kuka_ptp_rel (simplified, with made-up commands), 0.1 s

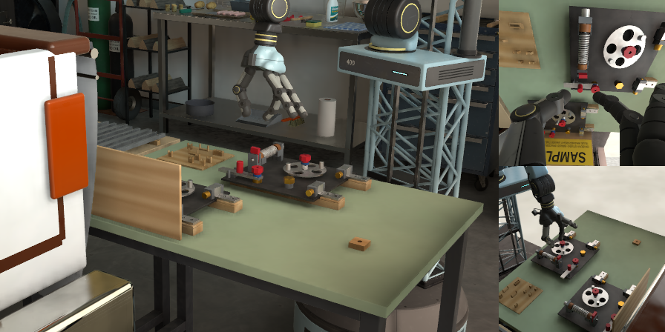R joints -3 26 1 122 6 22 -111, 642 60 196, 17 6 -98, -35 94 0, 40, tips 0 -32 176, 30 124 158, 0 30 178, -30 124 157. Torso joints 572. Base. Camera 1833 1552 674, -59 -75 -32, -79 61 2

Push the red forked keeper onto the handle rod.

END
